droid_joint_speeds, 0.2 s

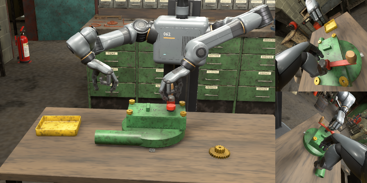R joints 54 60 -25 81 108 -100 -64, 589 -279 207, 1 0 -100, -12 99 0, 50, tips 17 13 123, 27 80 125, 6 80 124, -13 40 67. L joints 109 60 -104 112 104 -32 9, 567 8 184, 0 0 -100, -50 86 0, 37, tips 17 -20 124, 26 -73 125, 6 -73 125, -13 -40 67. Torso joints 580. Base. Camera 1935 142 763, -91 -18 -38, -20 98 0

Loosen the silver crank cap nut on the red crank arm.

[-0.02, 0.02, 0.02, 0.01, 0.02, 0.00, -0.02, 0.47, 0.000, 0.000, 0.000, 0.000, 0.000, 0.000, 0.000, 0.000, 0.000, 0.000, 0.000, 0.000, -1.04, -0.17, 1.37, -0.64, 0.82, -1.11, -2.21, 0.62, 0.000, 0.000, 0.000, 0.000, 0.000, 0.000, 0.000, 0.000, 0.000, 0.000, 0.000, 0.000, 0.001, 0.000, 0.000, 0.00]
